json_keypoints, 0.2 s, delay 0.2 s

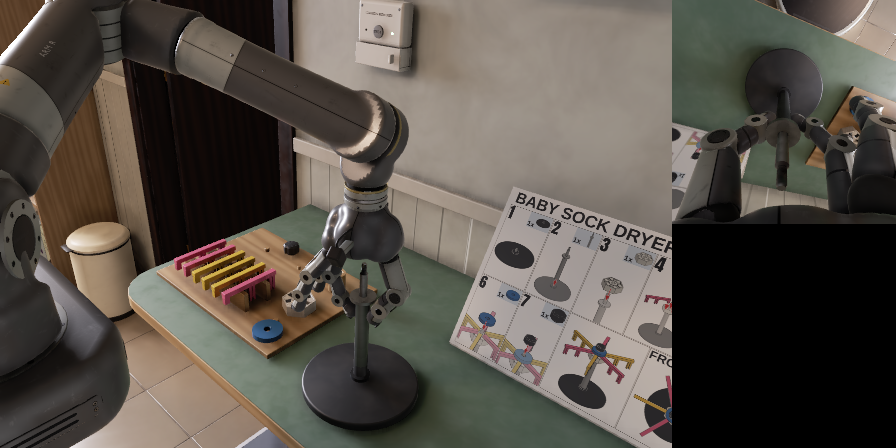R 518 -71 996, 0 -1 -100, -27 96 -1, 16, tips 0 -22 176, 30 94 176, 0 17 178, -30 95 176. Base. Camera -2 -524 1497, 63 62 -46, 70 -71 1
{"arm": {"points": [518.4, -69.5, 1115.6, 522.9, -87.9, 995.7, 513.1, -53.1, 995.5], "thumb": [0.0, -21.9, 175.5], "index": [30.3, 94.1, 176.4], "middle": [0.0, 17.5, 177.8], "ring": [-30.3, 94.7, 176.0]}, "base": [0.0, 0.0, 0.000]}

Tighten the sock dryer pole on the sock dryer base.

{"arm": {"points": [518.0, -68.9, 1115.9, 529.7, -88.9, 996.0, 506.4, -51.0, 995.7], "thumb": [0.0, -26.8, 175.9], "index": [30.3, 94.0, 176.4], "middle": [0.0, 21.1, 178.1], "ring": [-30.3, 94.8, 176.0]}, "base": [0.1, 0.0, 0.000]}
